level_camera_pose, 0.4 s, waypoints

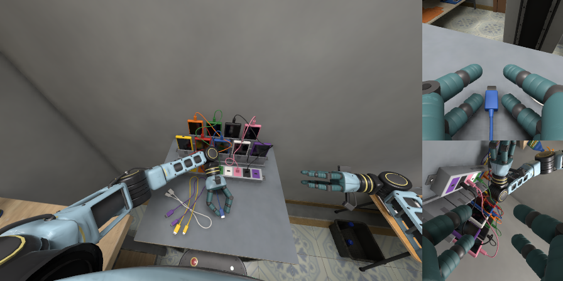R 350 471 236, -96 21 21, -29 -78 -55, 41, tips 19 -29 131, 19 29 131, -19 29 131, -19 -29 131. L 40 587 163, 23 42 -88, -97 0 -25, 20, tips 19 18 131, 19 -18 131, -19 -18 131, -19 18 131. Base. Camera 621, 0 75 67, 100 0 0
R588618309404521521471422445041t500500500i500500500m500500500r500500500 L510647291523542412403500475020t500500500i500500500m500500500r500500500 B500500500

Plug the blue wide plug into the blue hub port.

Rr500499500 L510649291523542412403500475021
